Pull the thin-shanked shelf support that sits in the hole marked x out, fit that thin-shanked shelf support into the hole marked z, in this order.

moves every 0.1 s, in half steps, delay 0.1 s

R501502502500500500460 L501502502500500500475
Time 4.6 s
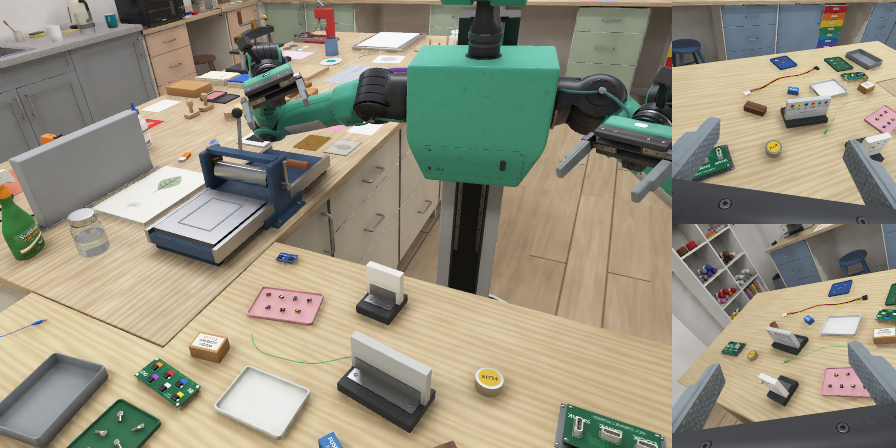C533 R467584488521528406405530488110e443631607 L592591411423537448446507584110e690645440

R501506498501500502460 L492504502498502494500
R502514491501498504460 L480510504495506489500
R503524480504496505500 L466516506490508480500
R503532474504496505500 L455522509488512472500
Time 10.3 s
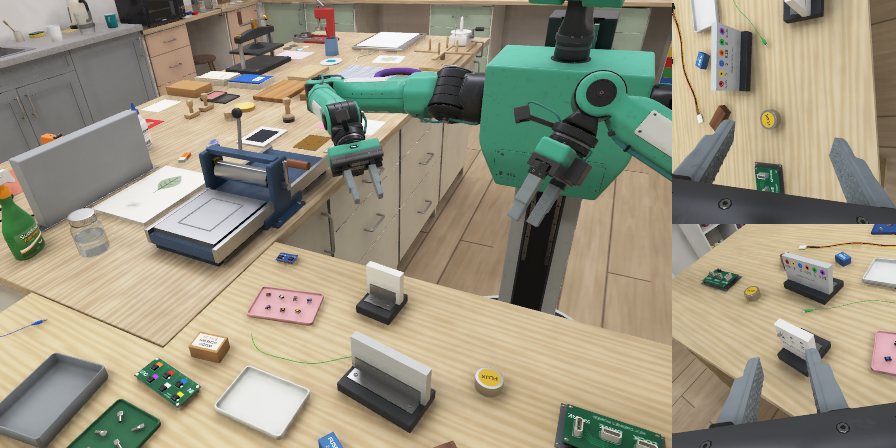C533 R510623465521549415402509480038e485611602 L570610418451583474560554559085e666607387

R461552472510484514500 L430518547489532497500
R460554470510482514500 L427520550486536496500
R466554470510480512500 L431520549484536496500
R471550473507478509500 L436522545484536494500
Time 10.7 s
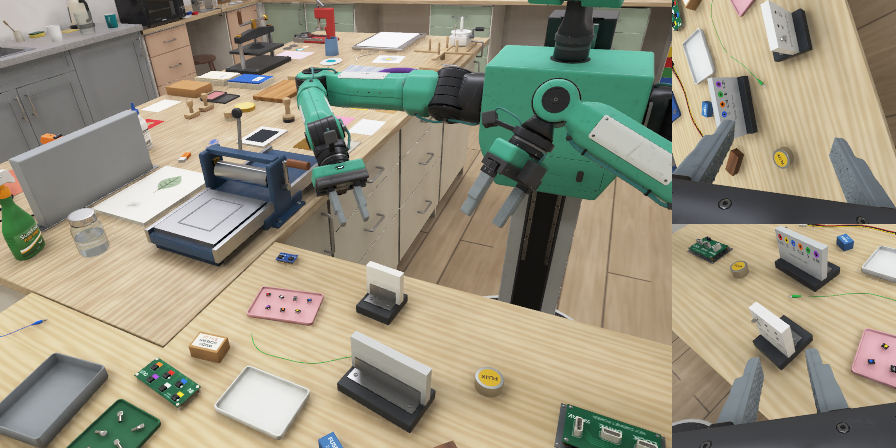C533 R503632459526556421405502470038e480603595 L556614427448582479572556540085e653607389

R478546475504476505500 L441522542485534492500
R486540479501474502500e480458454 L448524536485534490500
R493532483498474499500e483458449 L451526533484534488500
R498526486494476495500e486464450 L456526529483532486500
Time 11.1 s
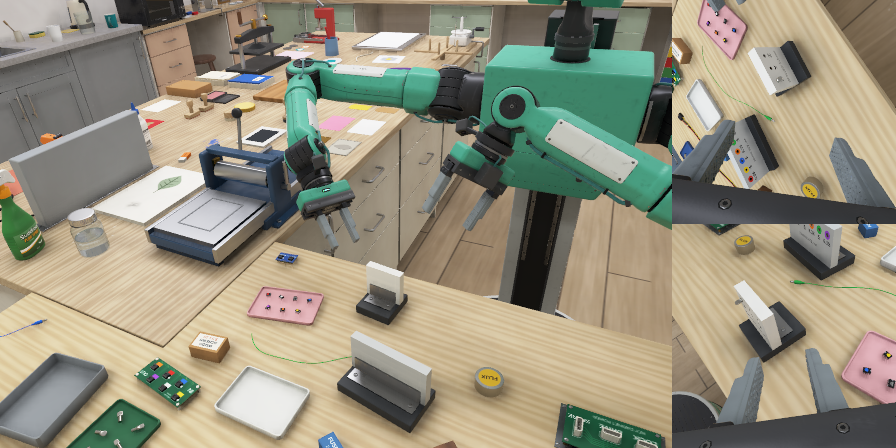C533 R497643453539559429412499452038e475594584 L541619436448584483584554511085e641605393

R501522487494476493500e487472454 L462526528485530484500
R503520489494476493500e487484456 L467526522485530484500
R507518490491476492500e489484453 L472528518484530482500
R510514491491476490500e489488455 L477528515486528479500
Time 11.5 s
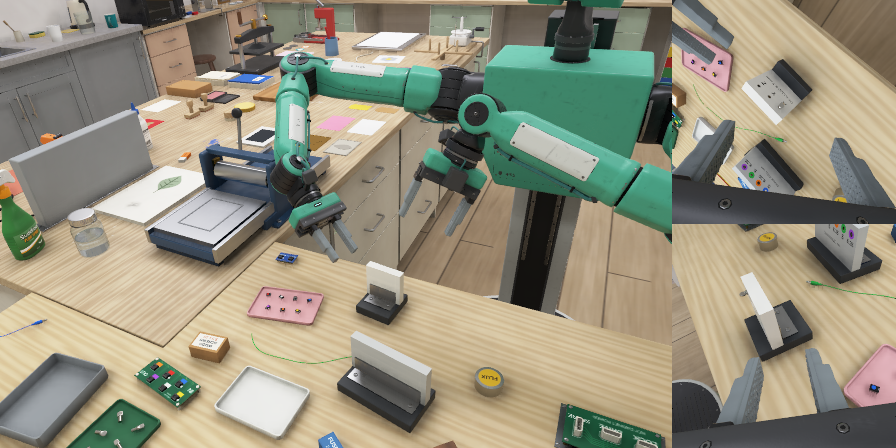C533 R497647450554553435422501437038e472588575 L533625441455588484589543486085e631602397

R510512493491476490500e490494457 L481526514486528479500
R511512495489478491500e491494453 L484528511487528477500
R513510496489478491500e492490452 L490528507488526474500
R513508496491480492500e494492456 L493528504488526474500
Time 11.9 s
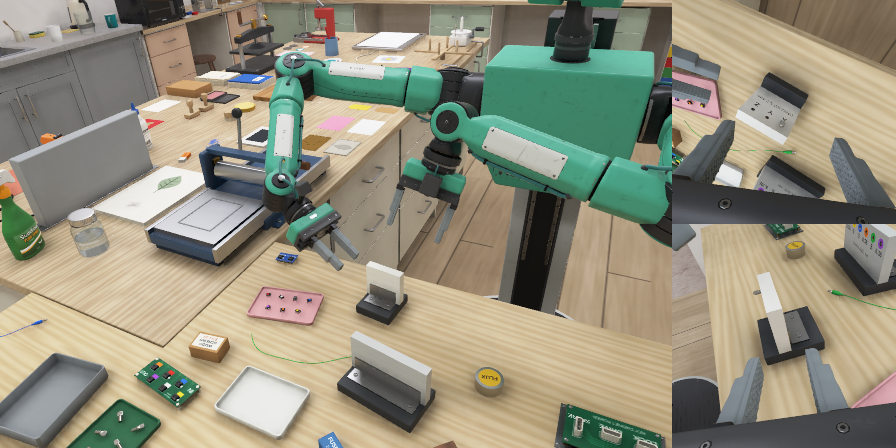C533 R499650449567544441433501425038e470586566 L529630444467593482590525464085e623599402

R512508499492484494500e494500466 L495526504489526476500
R508504500494488495500e497498474 L499524502490522478500
R506504500497492497500e498496478 L502522501493518481500
R504502499498496499500 L504516499496514485500
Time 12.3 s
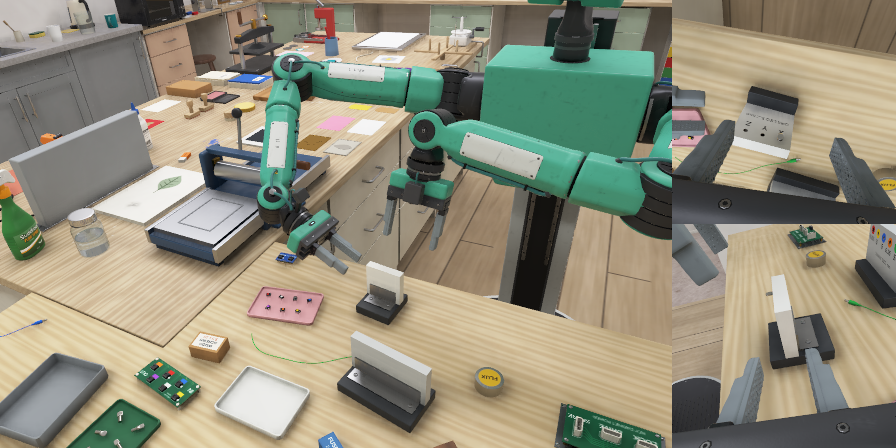C533 R500651448575538447442500419038e469585559 L527636445480596480585506448085e616596406

R504500501 L503510497497510490500
hold
hold
hold
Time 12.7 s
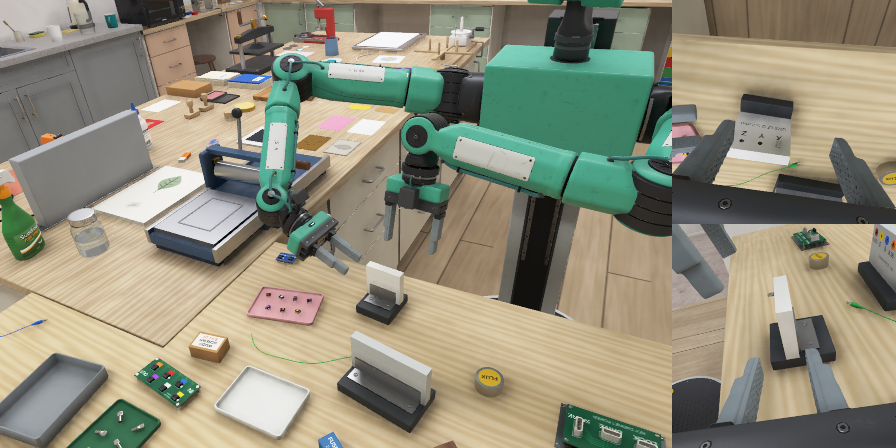C533 R501651448576537447443500418038e469585557 L527638444485597479582500443085e614596408

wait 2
R504500501 L505500503
hold
R504500501
hold
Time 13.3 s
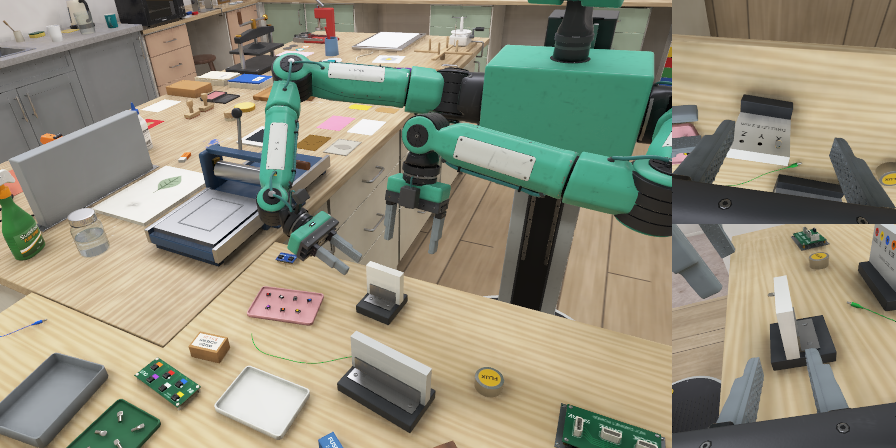C533 R501651448576537447443500418038e469585558 L528637444485597479582501443085e614596408

hold
R515508485e499490475 L495510489498500501460
R527516471e499482446 L488522479498500501460
R542522459502498499500e500476429 L483534471500498500460
R547524460e502478429 L483540471500498500461
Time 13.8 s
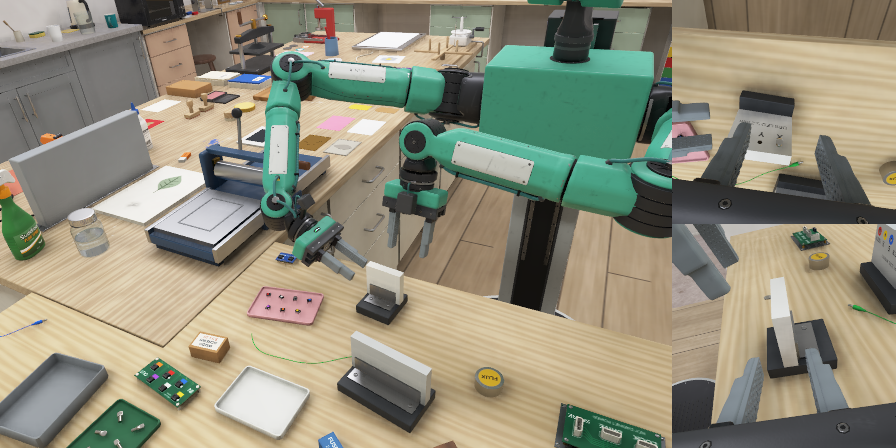C533 R504653444576537447443500418038e469583553 L526640441485596478582500443047e614597408

R540520472e503486445 L486538479
R525512485500500500462e503490466 L490532486
R513506494e502494485 L495522491
Re502494491 L498516494
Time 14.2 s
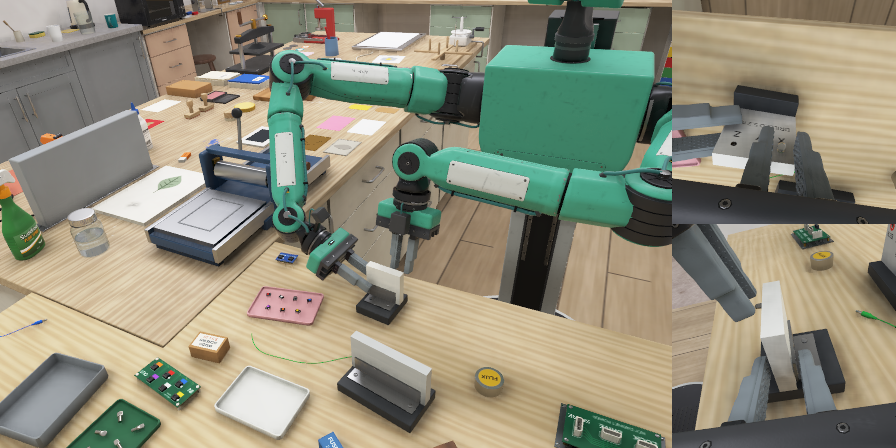C533 R511656439577537448444501417019e470579541 L522647437485597478583500444019e614600408

L501510498
R504502501
hold
hold
L501500498
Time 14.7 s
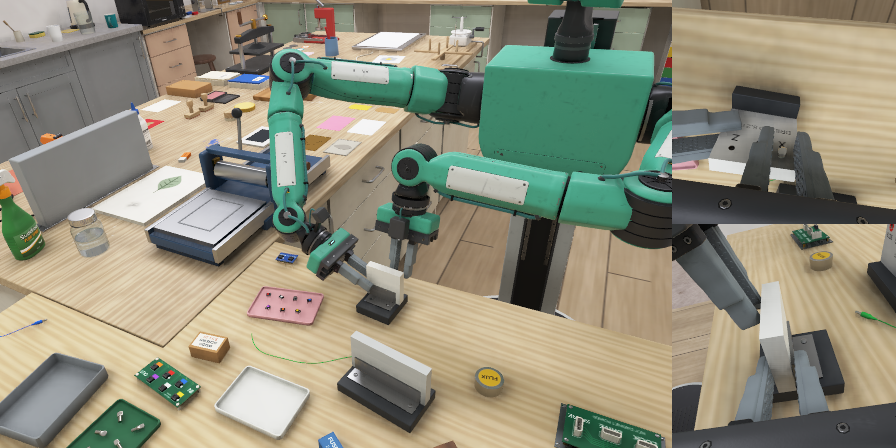C533 R511656439577537448443501418019e470579541 L522649436485596478583500444019e614602408

L501500498500500500481
L501500498
hold
hold
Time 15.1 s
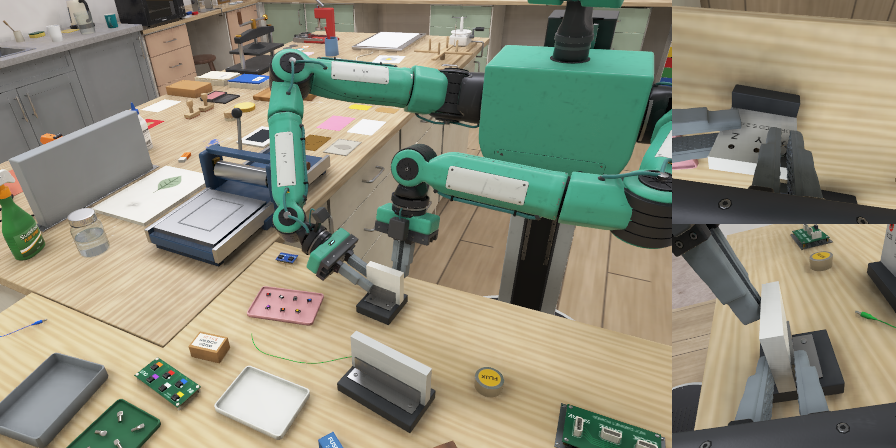C533 R511656439577537448443501418019e470579541 L522649436485597478583500444007e614602408

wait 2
L504500501
L506500505
L509500508
L512500513
L513500515
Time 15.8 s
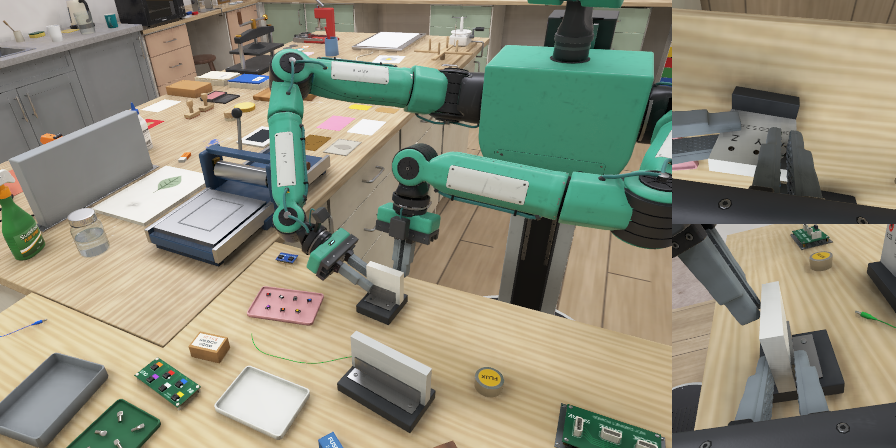C533 R511656439577537448443501418019e470579541 L522649437485596478583500444007e614602408

L513500515
L504500515
L495500518
L476500526
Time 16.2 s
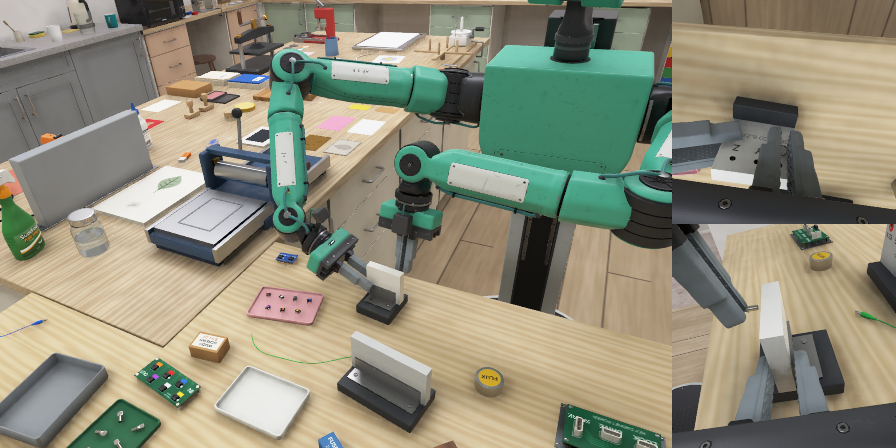C533 R511656439577537448443501418019e470579541 L524649440485596478583500444007e614602408

L461500530
L459500524
L470500511
L486500502
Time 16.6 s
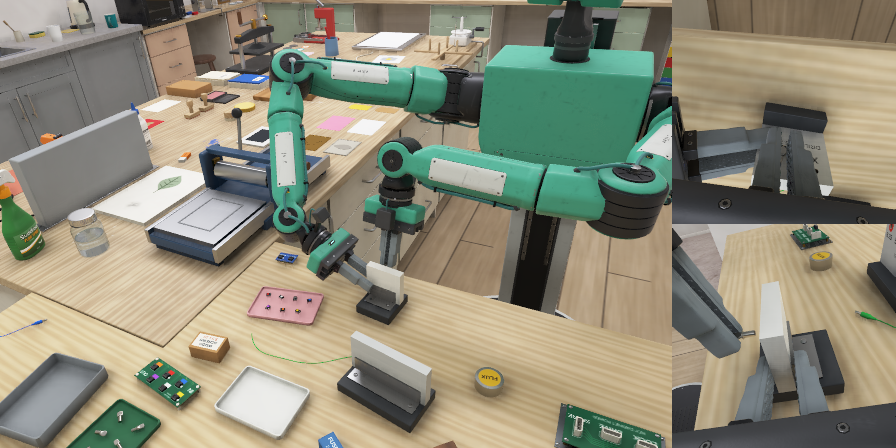C533 R511656439577537447443501418019e470579541 L516649445486597478583500444007e607601414

hold
hold
hold
L499502496
L498502492
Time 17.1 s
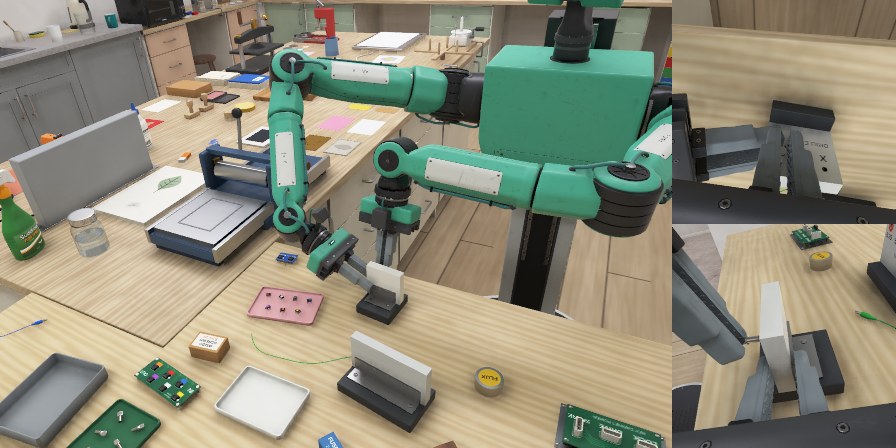C533 R511656439577537447443501418019e470579541 L515649445485596478583500444007e606601416

hold
L501500498
hold
hold
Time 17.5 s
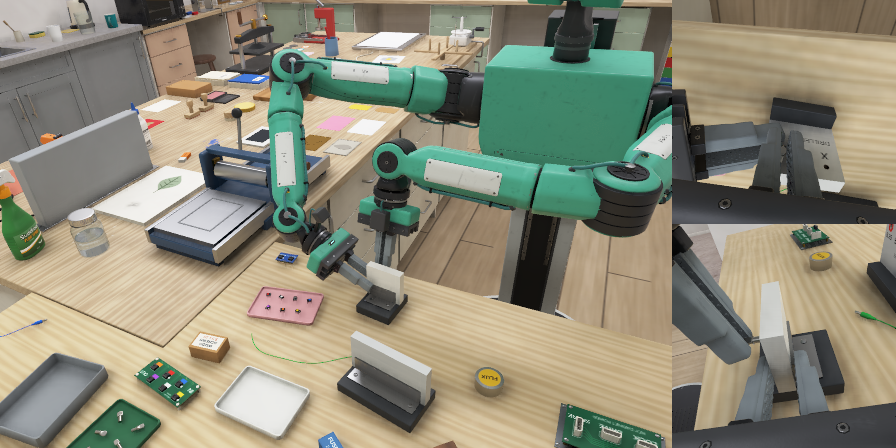C533 R511656439577537447443501418019e470579541 L514649444485597478583500444007e606601416

L499500498
L498500494
L496500493
L496500493
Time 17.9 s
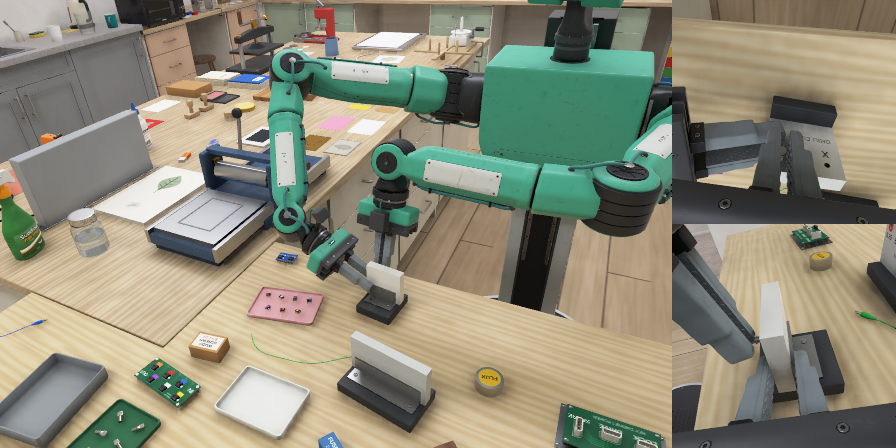C533 R511656439577537447443501418019e470579541 L514649444485597478583500444007e605601416

L496500493
L498500494
L498500494
hold
